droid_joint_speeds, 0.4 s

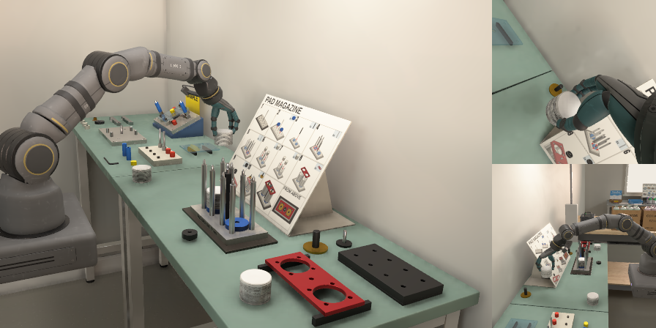R joints -23 45 4 55 -15 44 20, 634 258 996, 1 0 -100, 98 22 1, 51, tips 13 7 105, 20 71 106, 5 71 105. Torso joints 526. Base. Camera 8 -1090 1340, 44 85 -29, 89 -46 3

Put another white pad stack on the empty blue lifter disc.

[0.40, -0.69, 0.04, 0.90, 0.18, -0.25, -0.27, 0.55, 0.000, 0.000, 0.000, 0.000, 0.000, 0.000, 0.000, 0.000, 0.000, 0.000, 0.000, 0.000, 0.000]
